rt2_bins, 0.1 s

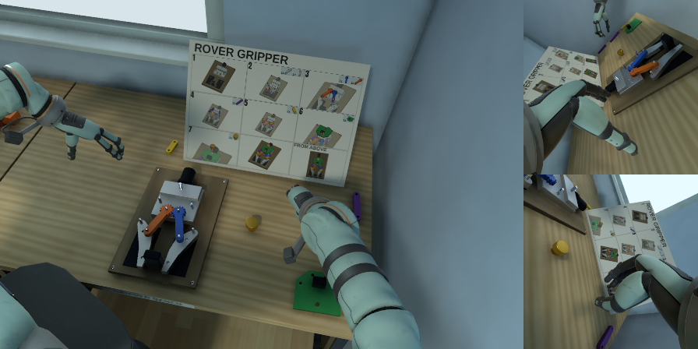R 559 -207 103, 35 2 -94, 46 87 19, 28, tips 12 19 105, 18 59 105, 3 60 105. L 380 213 140, 0 0 -100, -66 75 0, 81, tips 13 10 103, 18 -89 104, 3 -90 105. Base. Camera 132 -392 785, 52 35 -78, 60 -80 4

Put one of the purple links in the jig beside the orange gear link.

0 135 125 126 136 128 103 164 128 128 128 128 128 128 128 128 128 128 128 128 128 128 128 0 128 128 128 128 128 128 128 128 128 128 128 128
